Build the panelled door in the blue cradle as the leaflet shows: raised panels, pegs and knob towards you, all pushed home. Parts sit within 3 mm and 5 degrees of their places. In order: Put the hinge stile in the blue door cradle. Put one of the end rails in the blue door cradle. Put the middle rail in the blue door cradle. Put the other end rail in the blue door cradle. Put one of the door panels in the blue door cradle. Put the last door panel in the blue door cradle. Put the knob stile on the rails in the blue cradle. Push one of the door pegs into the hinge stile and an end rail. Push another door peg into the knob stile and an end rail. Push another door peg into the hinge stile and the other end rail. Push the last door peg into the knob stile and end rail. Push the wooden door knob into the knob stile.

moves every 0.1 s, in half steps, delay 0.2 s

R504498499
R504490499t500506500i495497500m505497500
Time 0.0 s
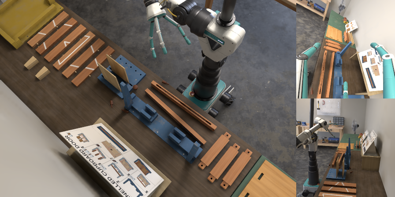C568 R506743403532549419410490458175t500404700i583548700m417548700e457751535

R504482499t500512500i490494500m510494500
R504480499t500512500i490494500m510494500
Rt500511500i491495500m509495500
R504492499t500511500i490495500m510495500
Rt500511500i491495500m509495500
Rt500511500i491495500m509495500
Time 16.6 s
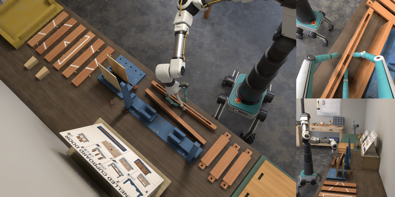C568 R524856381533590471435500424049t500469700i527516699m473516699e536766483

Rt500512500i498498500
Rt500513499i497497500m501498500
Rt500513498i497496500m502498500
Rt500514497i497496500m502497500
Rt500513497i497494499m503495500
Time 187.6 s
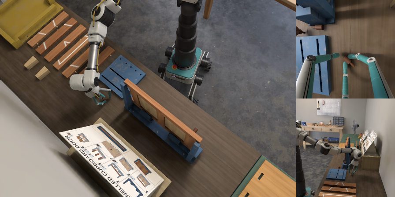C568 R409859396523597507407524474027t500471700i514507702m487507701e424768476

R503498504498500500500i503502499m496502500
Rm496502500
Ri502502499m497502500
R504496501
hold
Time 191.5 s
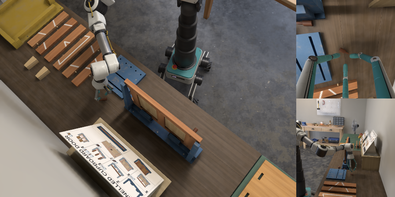C568 R406846397480598496404479482034t500474701i519511700m481511699e414767491

Rt500505500
Rt500504500
Rt500505499
Rt500505499
Rt500505499
Rt500504500
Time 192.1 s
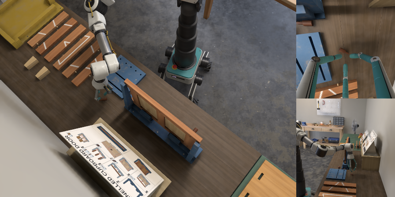C568 R406846397480598496404479482029t500481701i519511700m481511699e414767491

Rt500504500
Rt500504500
hold
hold
hold
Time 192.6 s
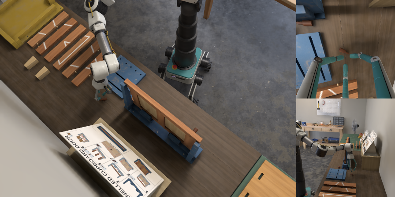C568 R406846397480598496404479482024t500489700i519511700m481511699e414767491

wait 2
R510510500
R520524499
R530544497
R534554497
R528556498
R516550499
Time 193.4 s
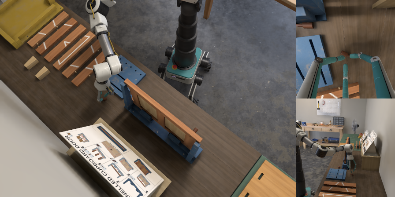C568 R410853396480598496404479482023t500489700i519511700m481511699e416770490

R506536499498500502500
R500522502
R500508500
hold
hold
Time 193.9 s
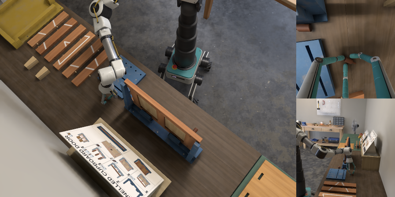C568 R411860396479598496404478482023t500489700i519511700m481511699e419774489

Ri498499501m502499501
Rt500499499
Rt500498499i498499501m502499501
Ri497499501m502499501
Rt500500501i497498501m502499501
Rt500502501i496498500m503499501
Ri495497499m504498500
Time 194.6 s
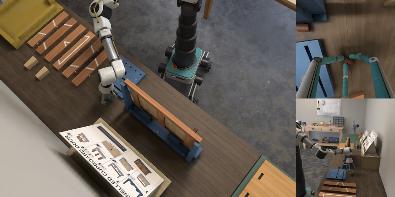C568 R411860396479598496404478482019t500488699i516509701m484509701e419774489

Ri495497499m504498500
Ri495497499m505497499
Rt500498500i495498498m506497498
Rt500497500m506498498
hold
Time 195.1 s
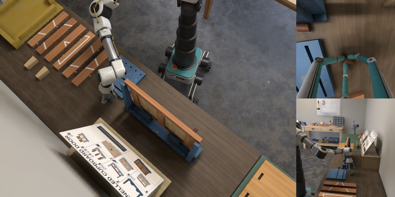C568 R411860396479598496404478482013t500490700i512506701m486507701e419774489

Ri495500499m505500499
Rt500498501
R504494501
R504490501
R502474502e492484499
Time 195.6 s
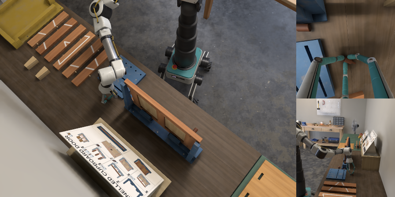C568 R411860396479598496404478482014t500488700i513506701m486507701e419774489

R502452500t500502500
R500424500498494498500
R501402504495482495500
R506392509493472491500
R519398517490464489500
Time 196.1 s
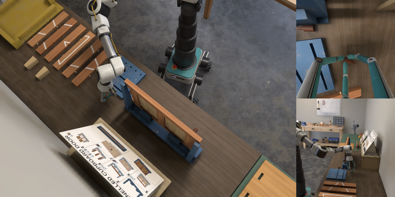C568 R411852396479598495404479480014t500489700i513506701m486507701e417771490

R548424533490462489500
R583452554488462490500e463480573
R612478569489464492500
R628494577489466492500
R634506578489470494500
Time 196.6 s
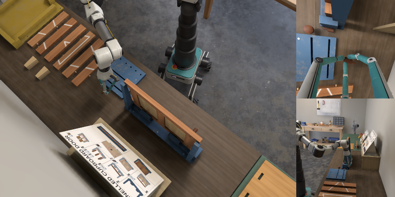C568 R423835403490598481412482455014t500489700i513506701m486507701e407763505

R635510576489472494500
R634514566489474496500
R630514544489474496500e507524519
R621516511491478495500e518530487
R611518474493482497500e530538457
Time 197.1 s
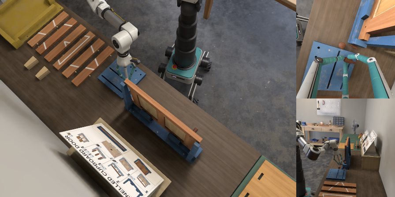C568 R452837417498596471423480439014t500489700i513506701m486507701e406768515

R602520439493486497500e542544431
R593522412494488499500e553544411
R572520404496492499500
R541516411496494499500
R509510432
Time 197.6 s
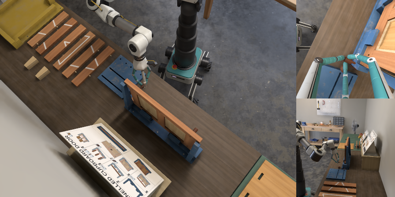C568 R473842404503594467430479432014t500489700i513506701m486507701e416777500

R488504451498498500500
R485500470
hold
hold
hold
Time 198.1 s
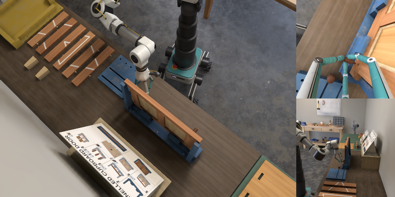C568 R473844393504594467431479431014t500489700i513506701m486507701e419778493

hold
R502500498498504500500
R499500496496506501500
R499498494
R499496494
R497496494
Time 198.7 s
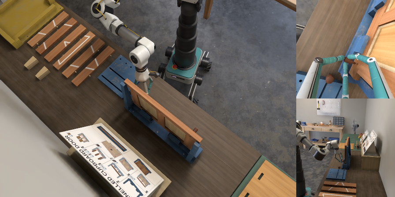C568 R472844392503594465429478433014t500489700i513506701m486507701e419778493

R497498494
R497500494
R497500494
R495498493
R495498495
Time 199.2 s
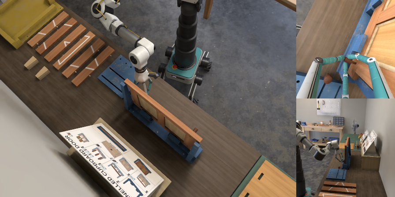C568 R471844391503594465429477433014t500489700i513506701m486507701e420778493

R497498496
hold
hold
hold
R499496496
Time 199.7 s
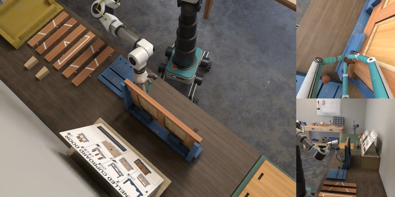C568 R470844390503594465429477433014t500489700i513506701m486507701e420778493

R495496493
R492496489
R490498487
R492498487
R492498489
hold
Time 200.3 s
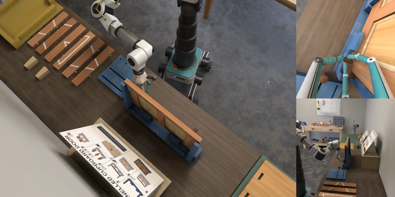C568 R468844388503594465429477433014t500489700i513506701m486507701e420777492

hold
R500496500500502502500
hold
hold
hold
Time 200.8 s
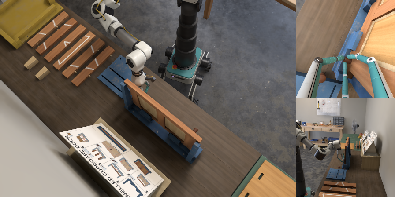C568 R467844387503594465429477433013t500489700i512505701m486506701e420777491

Rt500500499i502501499m497502500
Rt500499499m498501499
Ri502501499m498501499
Rt500501499i504502500m497502500
Rt500502500i504503501m498501501
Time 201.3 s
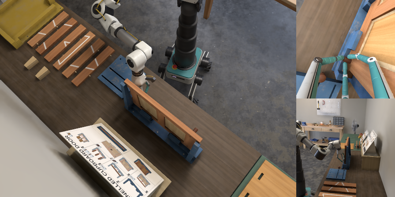C568 R467844387502594465429477434017t500488699i514506700m484507701e420777491

Rt500503500i503502501
Rt500502501
hold
Rt500502500
hold
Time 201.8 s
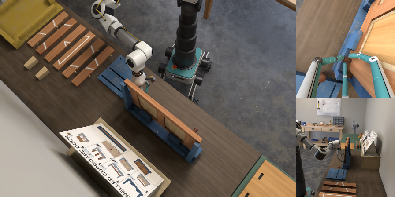C568 R467844387502594465429477434021t500489700i518508701m482508701e420777491

Rt500502499
Rt500500499
Rt500499499
hold
R502498500496500503500
R502498502491500507500t500502500
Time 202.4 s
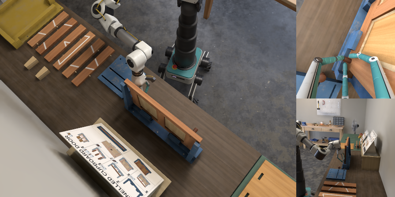C568 R467844387502594465429477434021t500488700i518508701m482508701e420777491

R502498502489500510500t500503500e496502511
R502498500
Rt500504499
hold
R505494503t500505498
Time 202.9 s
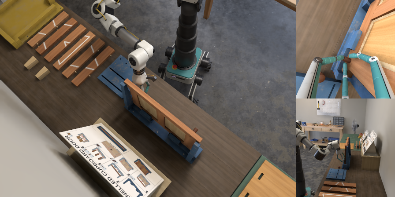C568 R467844387498592461430471435021t500488700i518508701m482508701e420778492

R514488512t500506498
R526476526
R541462542t500503499
R539460544t500498501i501501500m500501500
R527472530t500496501i501502499m499502499
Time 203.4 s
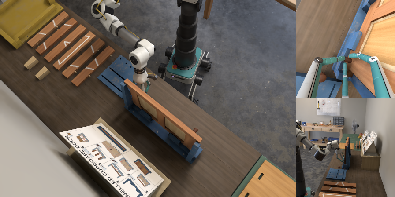C568 R468842388498592460430470435018t500493698i518508701m482508701e420778493

hold
Rm498502499
Ri501501500m499501499
hold
Rt500498499i497499500m504498499
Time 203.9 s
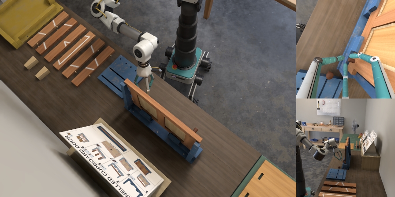C568 R473837394498592461430471435023t500489699i519510700m481511700e419778494

Rt500495501m503499500
Rt500493502i497499500m503499500
Rt500493502i497498500m503498500
Rt500493502i497498500
Rt500493502i498499500m502499500
Rt500493501
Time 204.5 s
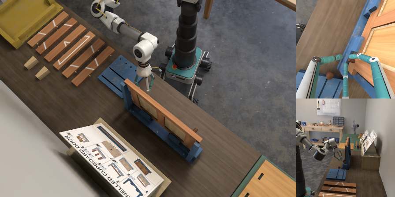C568 R473837394498592461430471435023t500482701i516509700m485509700e419778494

Rt500493501
Rt500493501
Rt500493501
Rt500493501
Rt500493501
